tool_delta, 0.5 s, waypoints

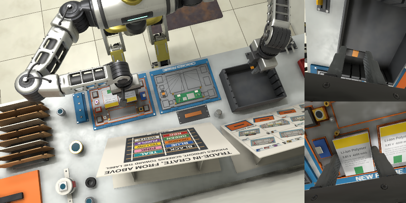R -121 966 332, 0 100 0, -97 0 -24, 57. L 373 890 410, 0 100 0, 24 0 -97, 33. Base. Camera 989, -2 96 29, 100 2 0

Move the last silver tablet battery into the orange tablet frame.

R500502503500500500495 L500500500500500500496 B500500500
